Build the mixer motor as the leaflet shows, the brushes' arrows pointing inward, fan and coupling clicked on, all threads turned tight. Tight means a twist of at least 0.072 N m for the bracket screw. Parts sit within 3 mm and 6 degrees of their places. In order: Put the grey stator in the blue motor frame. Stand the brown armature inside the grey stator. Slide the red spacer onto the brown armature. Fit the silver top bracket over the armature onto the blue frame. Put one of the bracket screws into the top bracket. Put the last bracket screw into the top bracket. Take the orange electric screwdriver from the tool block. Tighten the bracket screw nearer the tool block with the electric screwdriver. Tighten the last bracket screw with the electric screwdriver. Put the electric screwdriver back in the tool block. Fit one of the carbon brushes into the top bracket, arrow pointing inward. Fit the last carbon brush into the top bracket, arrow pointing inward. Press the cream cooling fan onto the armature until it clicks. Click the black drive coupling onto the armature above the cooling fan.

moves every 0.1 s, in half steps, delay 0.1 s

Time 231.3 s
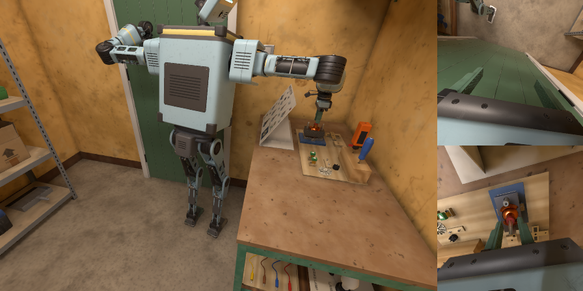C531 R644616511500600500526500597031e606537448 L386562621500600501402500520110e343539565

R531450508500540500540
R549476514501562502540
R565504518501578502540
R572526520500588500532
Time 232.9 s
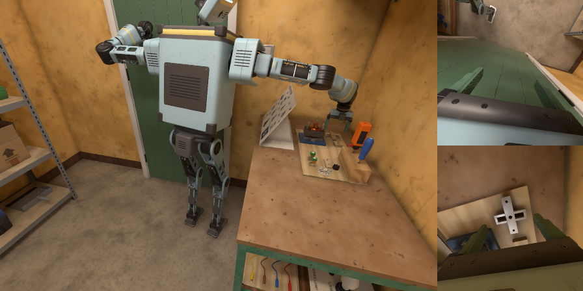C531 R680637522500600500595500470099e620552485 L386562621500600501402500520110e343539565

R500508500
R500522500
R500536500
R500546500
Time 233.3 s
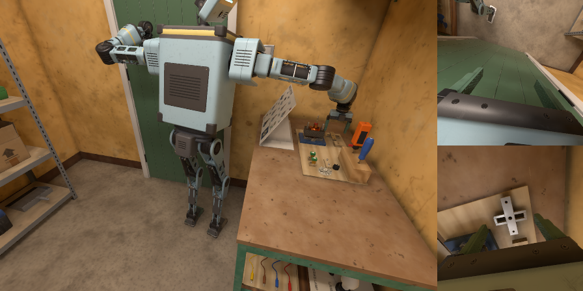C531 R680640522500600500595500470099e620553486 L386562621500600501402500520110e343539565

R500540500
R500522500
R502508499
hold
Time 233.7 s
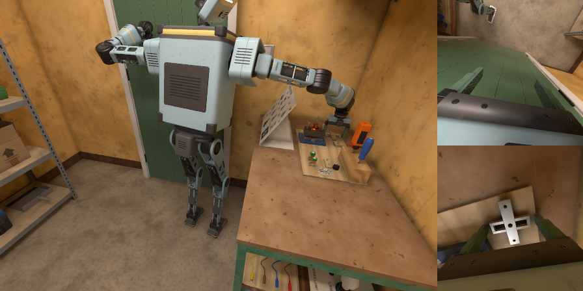C531 R681647522500600500595500470099e620557490 L386562621500600501402500520110e343539565

hold
R500500500500500500460
R500500500500500500460
R500500500500500500460
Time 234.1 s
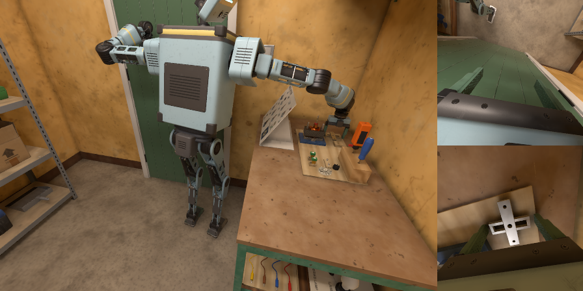C531 R681648522500600500595500470090e619558490 L386562621500600501402500520110e343539565

R500500500500500500460
R500500500500500500490
R500500500500500500490
R500500500500500500490
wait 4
R498484501
R494464500500494500500
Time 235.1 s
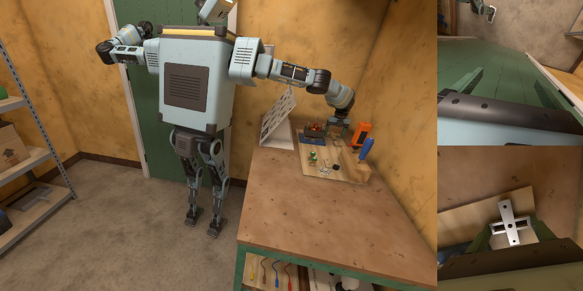C531 R680648522500600500596500470080e619558490 L386562621500600501402500520110e343539565

R485436498500478500500
R470412497500460500500
R455398495500440500500
R445396494501424502500
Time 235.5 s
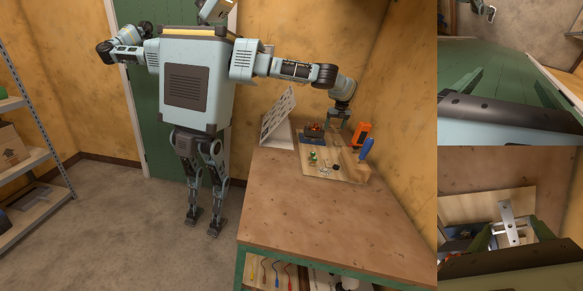C531 R676632521501600500600499493080e619549479 L386562621500600501402500520110e343539565

R438400493501416502500
R436408492501412502500
R434424493501410502500
R434440493501410502500
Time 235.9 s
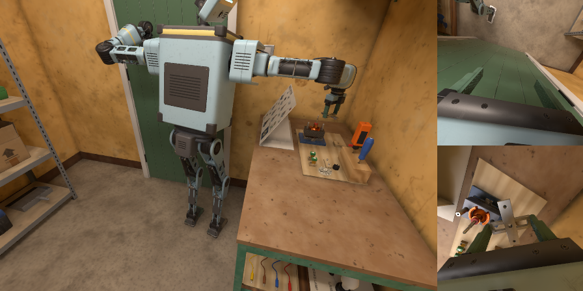C531 R662611519501600500584499554080e614541462 L386562621500600501402500520110e343539565

R438464493500414500500
R443484494500420500500e481500466
R458496497499440502500e486502477
R473498499501462502500
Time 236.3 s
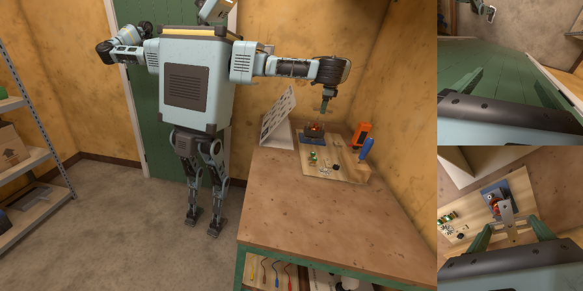C531 R649604518501600500537499593080e609539453 L386562621500600501402500520110e343539565

R487502499501482502500
hold
hold
R500500500
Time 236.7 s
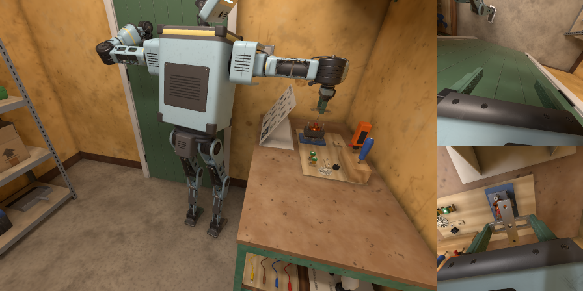C531 R647604518500600501525499597080e608538451 L386562621500600501402500520110e343539565

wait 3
R496504491498500499500
R489508482
R486510477
R485510475
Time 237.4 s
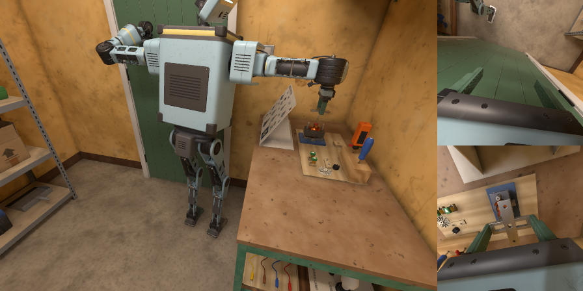C531 R646605516500600500525500597080e607538450 L386562621500600501402500520110e343539565

R491506482
R496504491500498500500
R497504495
R499506496
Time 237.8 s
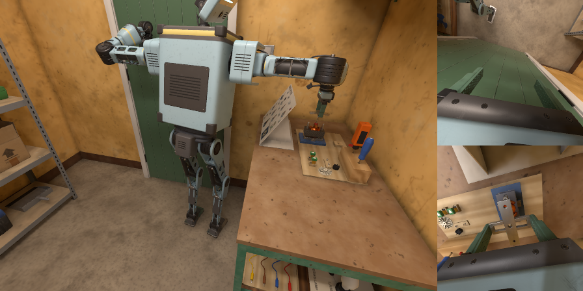C531 R644607512500600500525500597080e605537447 L386562621500600501402500520110e343539565

R499514498
R499522498
R500524500
R501520502
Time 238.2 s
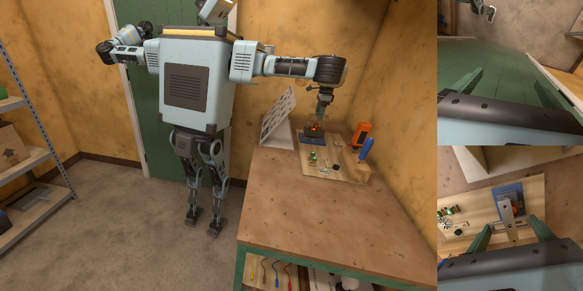C531 R644610511500600499525501597080e605537447 L386562621500600501402500520110e343539565

R500516500
R500512500
R500510500
R500510500
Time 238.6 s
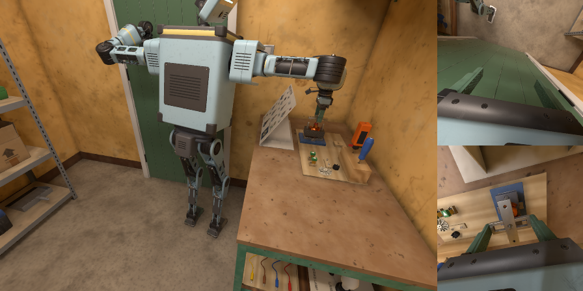C531 R644614511500600499525500597080e606537448 L386562621500600501402500520110e343539565

R500506500
hold
hold
R498512501
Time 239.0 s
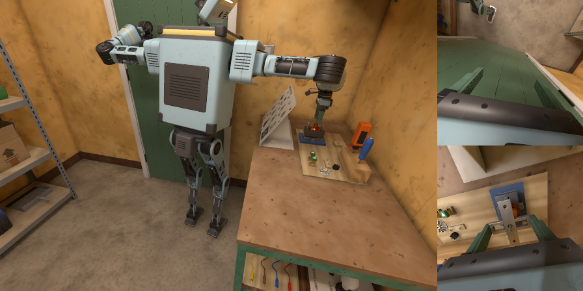C531 R644616511500600499525500597080e606537448 L386562621500600501402500520110e343539565

R498522501
R498522501
R500514500
R500508500
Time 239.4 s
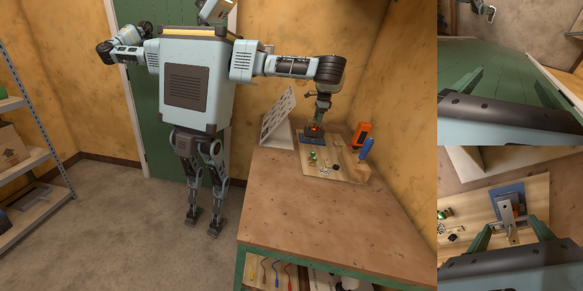C531 R643619512500600499524500597080e607537449 L386562621500600501402500520110e343539565

R500506500
hold
hold
R500502500500500500514
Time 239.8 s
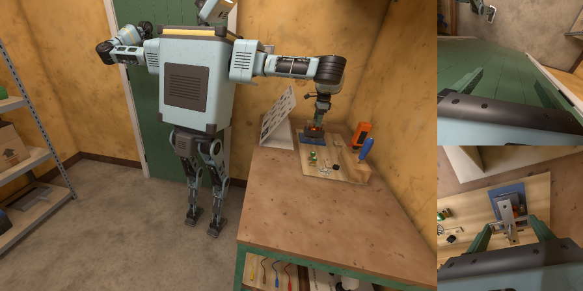C531 R643621512500600500524500597080e607537449 L386562621500600501402500520110e343539565

hold
hold
hold
hold
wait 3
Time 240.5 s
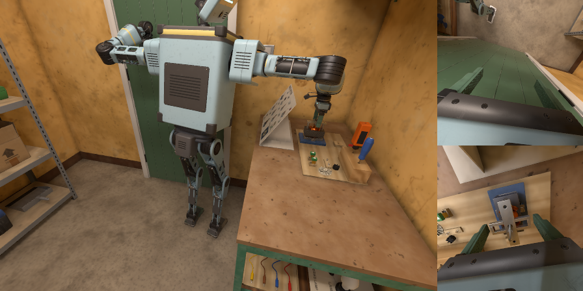C531 R643621512500600500524500597094e607538449 L386562621500600501402500520110e343539565

R499492498
R500480500
R500458500e490502484
R500432500
